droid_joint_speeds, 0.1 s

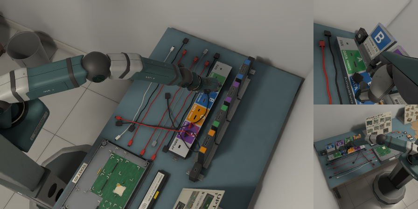R joints 53 81 51 11 7, 523 -583 53, 6 4 -100, 52 -86 -1, 18, tips 17 24 106, 17 70 108, 6 44 74. Torso joints 769. Base. Camera -211 -755 1431, 39 23 -89, 38 -92 -7

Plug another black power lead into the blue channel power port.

[-0.01, 0.15, -0.13, -0.03, 0.01, 0.81, 0.000, 0.000, 0.000, 0.000, 0.000, 0.000, 0.000, 0.000, 0.000, 0.001, 0.000, 0.000, 0.00]
